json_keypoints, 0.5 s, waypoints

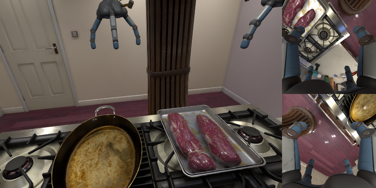R 341 -481 356, 6 1 -100, -11 -99 -2, 187, tips 0 -103 179, 103 0 179, 0 103 179, -103 0 179. L 683 12 360, 3 -3 -100, -100 9 -3, 195, tips 0 110 179, 110 0 179, 0 -110 179, -110 0 179. Camera 1081 -557 448, -87 22 -44, 26 96 -4
{"right": {"points": [333.6, -482.6, 475.6, 353.1, -378.7, 357.8, 329.5, -583.8, 354.0], "thumb": [0.0, -103.1, 179.2], "index": [103.0, 0.0, 179.4], "middle": [0.0, 103.1, 179.4], "ring": [-103.1, 0.0, 179.4]}, "left": {"points": [679.7, 16.5, 480.4, 575.6, 21.7, 357.4, 790.1, 3.3, 363.6], "thumb": [0.0, 109.8, 178.8], "index": [109.8, 0.0, 178.8], "middle": [0.0, -109.7, 178.8], "ring": [-109.7, 0.0, 178.9]}}

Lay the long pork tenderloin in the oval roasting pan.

{"right": {"points": [409.8, -442.3, 432.7, 424.1, -362.3, 309.0, 441.0, -534.3, 321.0], "thumb": [0.0, -88.8, 179.3], "index": [81.7, 0.0, 179.3], "middle": [0.0, 81.7, 179.3], "ring": [-81.7, 0.0, 179.3]}, "left": {"points": [679.8, 17.5, 480.2, 575.8, 22.6, 357.1, 790.3, 4.2, 363.6]}}
